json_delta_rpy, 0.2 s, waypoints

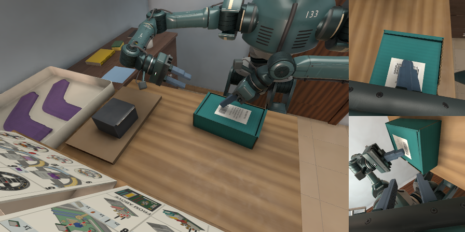R 414 -298 160, -21 87 -44, -6 -47 -88, 40. L 416 -147 95, 8 -61 -79, -97 15 -21, 0. Base. Camera 903 -121 526, -62 -29 -73, -37 93 -5

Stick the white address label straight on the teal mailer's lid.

{"right": {"position": {"x": 0.3, "y": 0.2, "z": -0.7}, "rotation": {"roll": 0.0, "pitch": 0.0, "yaw": -0.1}}, "left": {"position": {"x": -0.1, "y": -3.3, "z": -13.2}, "rotation": {"roll": -0.1, "pitch": 0.0, "yaw": 0.1}}, "base": {"forward": -0.1, "left": -0.1, "turn_left": 0.0}}
